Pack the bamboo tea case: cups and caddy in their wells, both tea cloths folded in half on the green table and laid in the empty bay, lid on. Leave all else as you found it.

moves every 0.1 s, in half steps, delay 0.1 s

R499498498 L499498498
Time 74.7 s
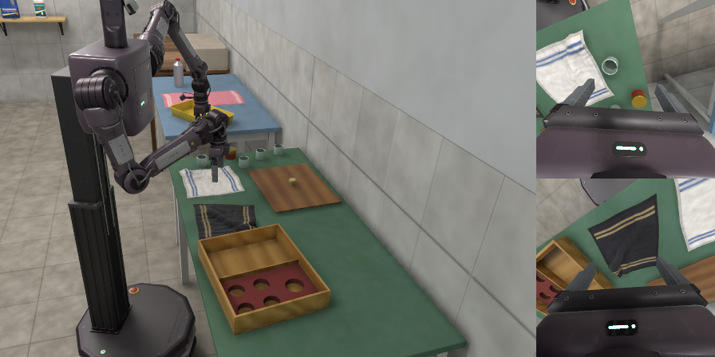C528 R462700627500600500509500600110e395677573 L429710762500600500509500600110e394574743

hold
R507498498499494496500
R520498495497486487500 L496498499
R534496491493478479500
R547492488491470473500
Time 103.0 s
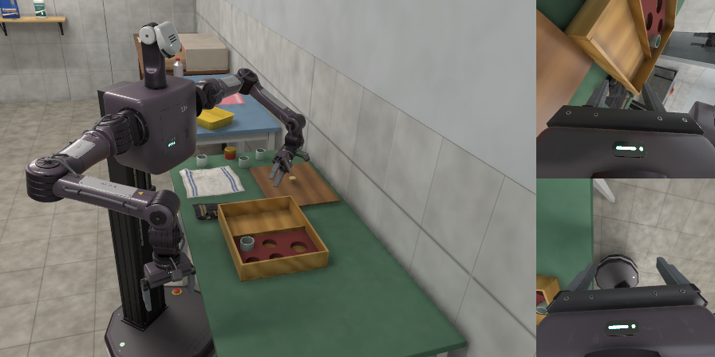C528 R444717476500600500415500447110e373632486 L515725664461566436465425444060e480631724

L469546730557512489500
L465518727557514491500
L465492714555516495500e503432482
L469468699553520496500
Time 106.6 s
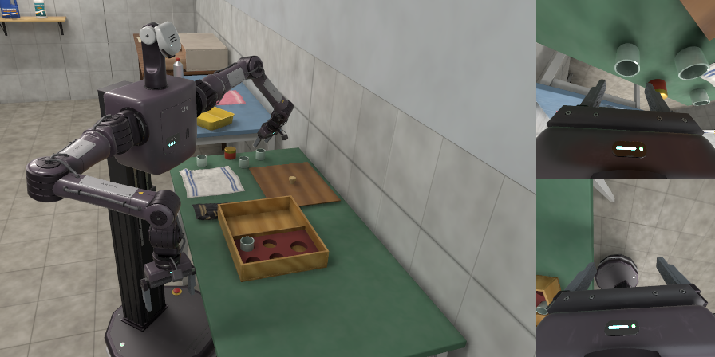C528 R444717476500600500415500447110e373632486 L502734776462585537431501427071e486620719

hold
hold
hold
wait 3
L499512498
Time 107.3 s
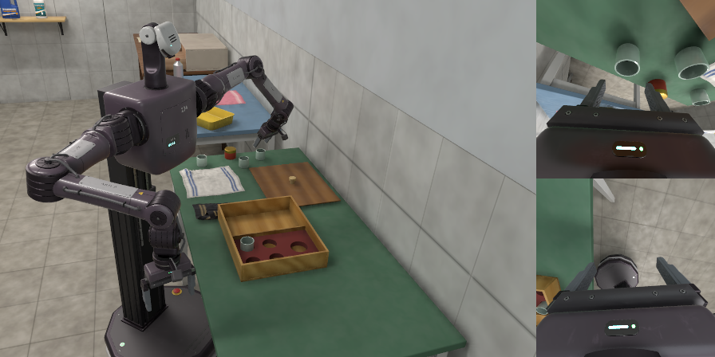C528 R444717476500600500415500447110e373632486 L502734776462585537431501427071e486620719

L501530498498498501500
L501542498
L500544500500500500500
L500536500e469564520
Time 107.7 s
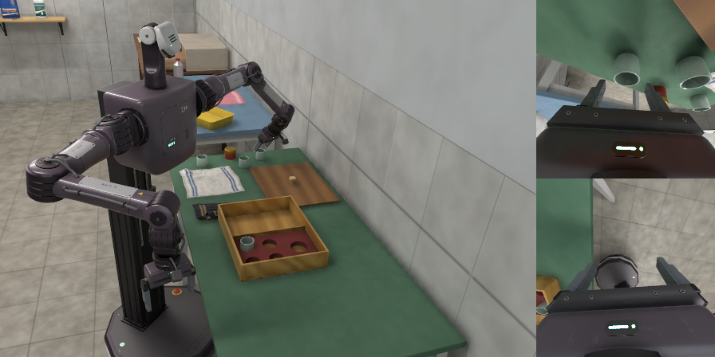C528 R444717476500600500415500447110e373632486 L503742775461585536432500427071e484631722

L494524498501500498471e470556519
L495512496
L496502499500500500500
hold
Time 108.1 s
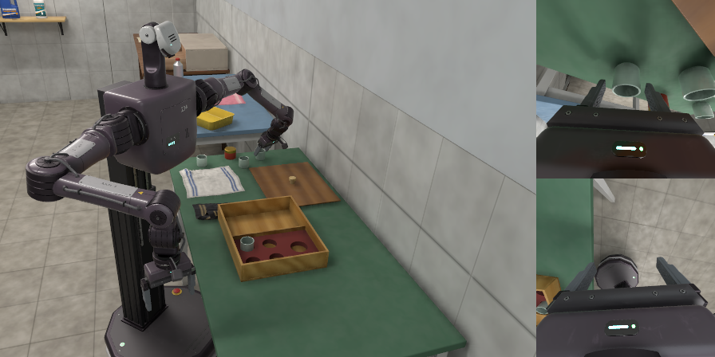C528 R444717476500600500415500447110e373632486 L502746776461585536432500427057e479639724

hold
L496498499
hold
hold
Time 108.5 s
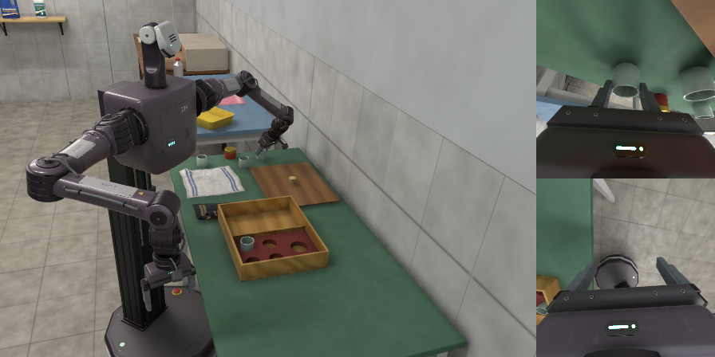C528 R444717476500600500415500447110e373632486 L502746775461585536432500427049e479640724

L496498499500500500490
hold
hold
L500474500501502498500
L499448498500500500500
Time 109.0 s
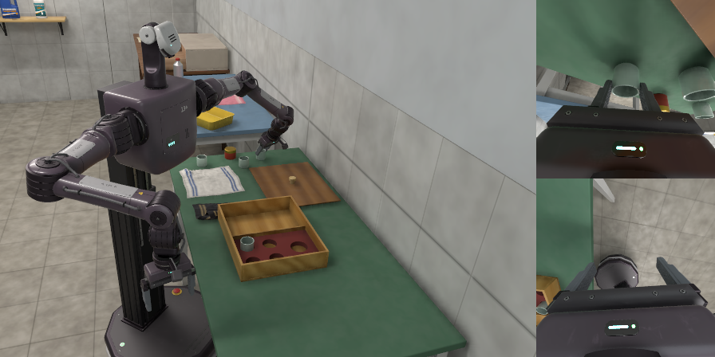C528 R444717476500600500415500447110e373632486 L502746775461585536432500427048e479640724

L495420488499494502500
L494406484500488500500
L489420478500478500500
L488448468500468500500
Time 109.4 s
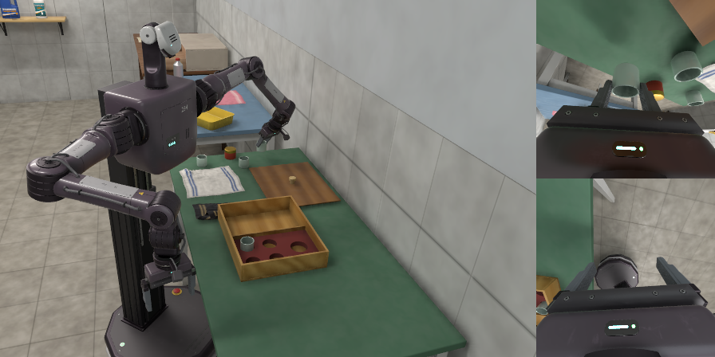C528 R444718476500600500415500447110e373632486 L503731774460585535435500424048e487619718

L492472462500464500500
L496482462500466500500
L494490461499466502500
L494494461500464500500
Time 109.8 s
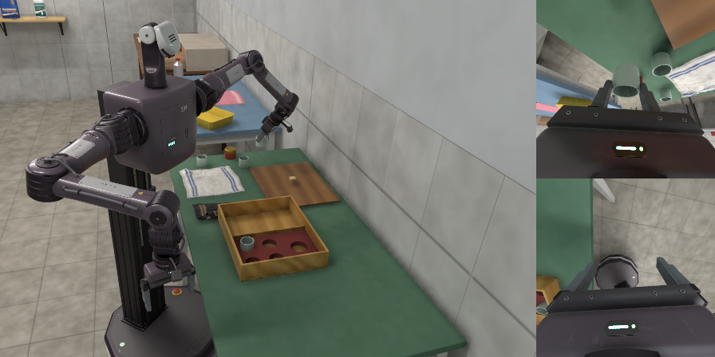C528 R444717476500600500415500447110e373632486 L502723765452585522459500409048e487615717

L495498459500464500500
L496498455500466500500e507506496
L495498453500466500500e508496492
L496496449500466500500e506494493
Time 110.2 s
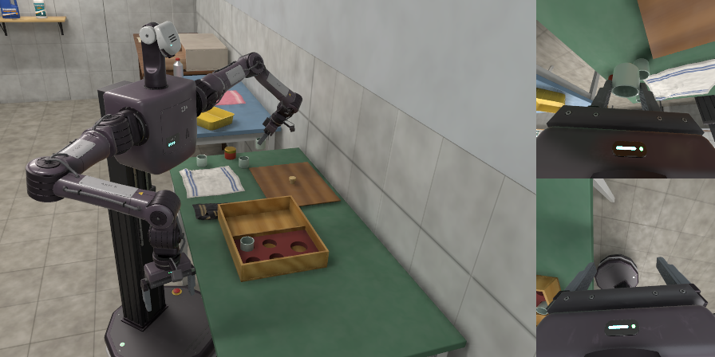C528 R444717476500600500415500447110e373632486 L501723756448585508485500401048e488617717

L497498443500464500500e501492496
L498498439500464500500e496492501
L499498435500466500500e491488502
L499498431498466499500e488488505
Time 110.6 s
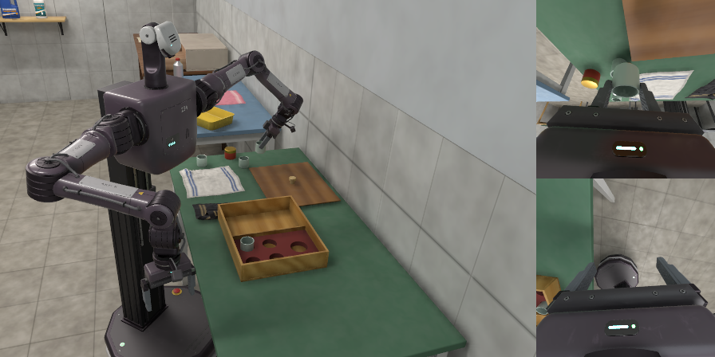C528 R444717476500600500415500447110e373632486 L501723743447585494512500401048e487615717

L500496425498464499500e480490511
L502498419500464500500
L502500413500464500500
L503498407500466500500
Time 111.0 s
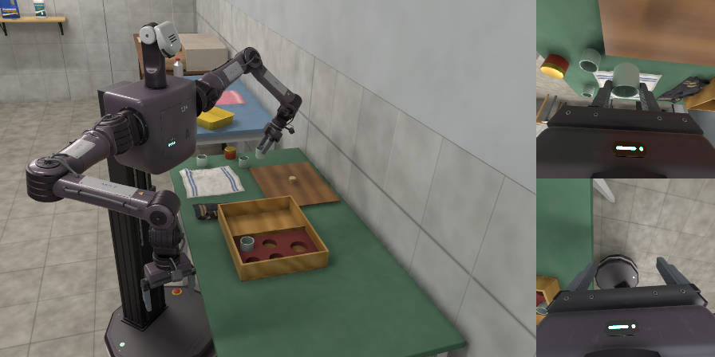C528 R444717476500600500415500447110e373632486 L502723726451585480538500407048e481613720

L505498402500466500500
L506498396500464500500
L507498392500466500500
L507498392500470500500
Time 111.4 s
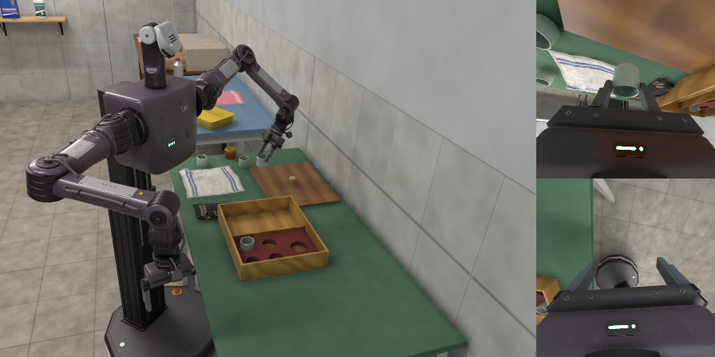C528 R444717476500600500415500447110e373632486 L504723703458585468561500421048e475612723

L507498392498470499500
L507498394498472499500
L509498394500474500500
L509498394500474500500
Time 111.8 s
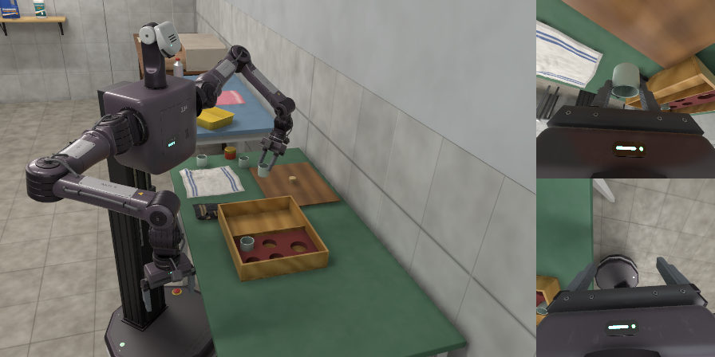C528 R444718476500600500415500447110e373632486 L506723680466585460576500435048e473615725

L509498394500476500500
L509498394500478500500
L509498394501480498500
L509498394499480498500
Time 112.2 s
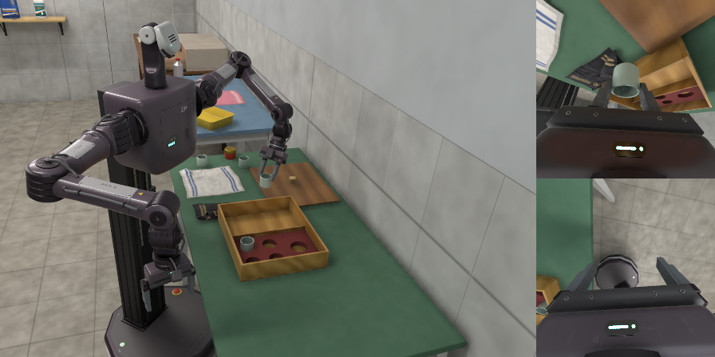C528 R444718476500600500415500447110e373632486 L509723656473585455587501450048e476624726

L510498397498482499500
L510500397500482500500
L509500394500482500500
L509498394500484500500
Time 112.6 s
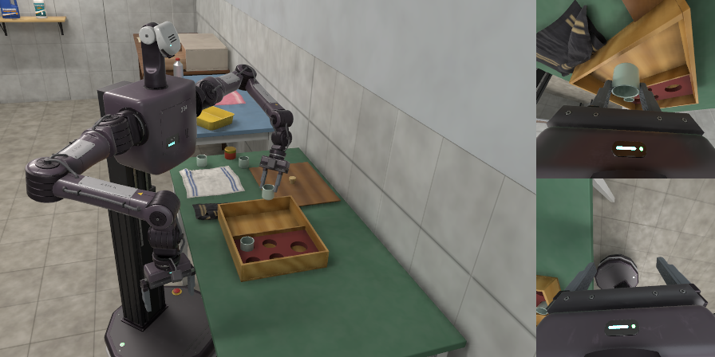C528 R444718476500600500415500447110e373632486 L511723632480585451593500463048e484640722

L508498396500486500500
L508498396498486499500
L508498396500486500500
L508498398500488500500
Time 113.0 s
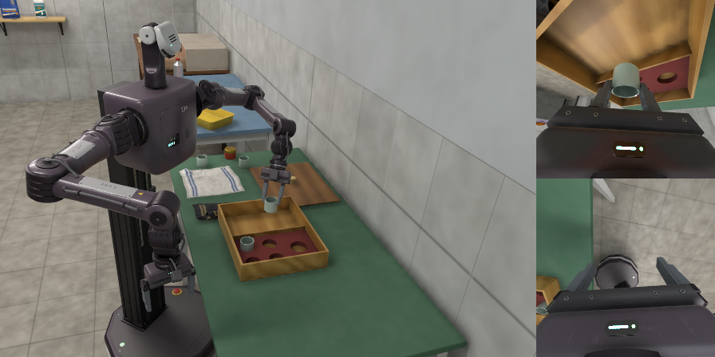C528 R444718476500600500415500447110e373632486 L514723609486585449596500473048e493658709

L510498397501488498500e546546417
L510498397501488498500e543536412
L510498397498488499500e537532406
L508502398498488499500
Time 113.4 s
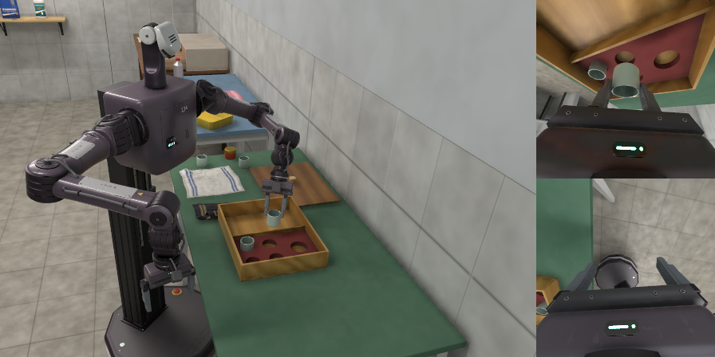C528 R444718476500600500415500447110e373632486 L516723585491585448598500482048e503667689

L509510403500488500500
L508520413500490500500
L506526443
L503528476
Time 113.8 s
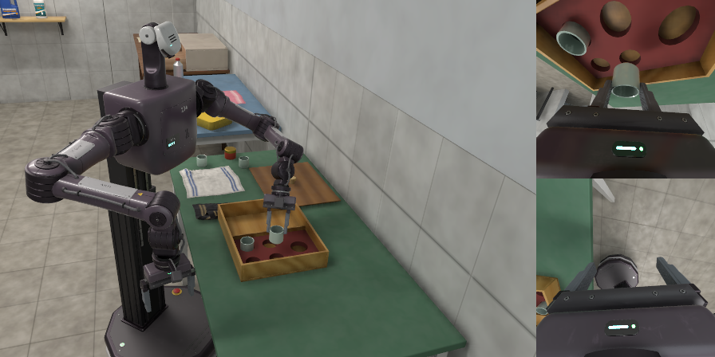C528 R444718476500600500415500447110e373632486 L518725566494585448599501490048e506671674

L501518496498498499500
L499508502
hold
hold
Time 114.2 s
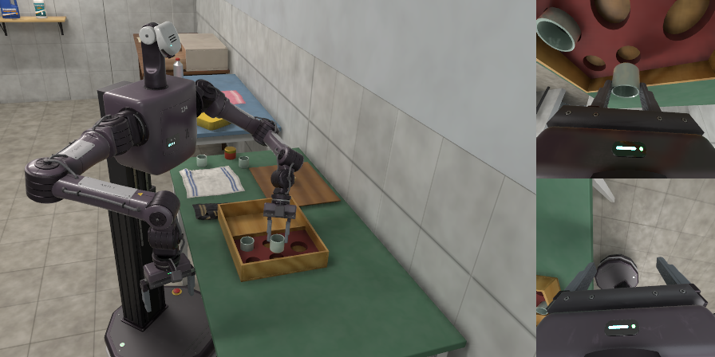C528 R444718476500600500415500447110e373632486 L519730562495585447600500491048e505673671

hold
hold
hold
hold
L498498506
